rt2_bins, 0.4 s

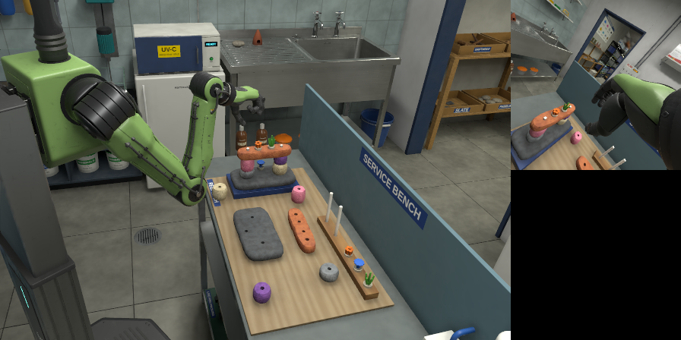R 521 -172 1213, 38 -2 -92, 92 -5 38, 44, tips 15 17 124, 24 76 125, 6 77 125, -10 40 66. Base. Camera -308 -984 1767, 61 58 -54, 70 -71 4

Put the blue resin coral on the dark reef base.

0 128 128 128 128 128 128 137 128 128 128 128 128 128 128 128 128 128 128 128 127 128 103
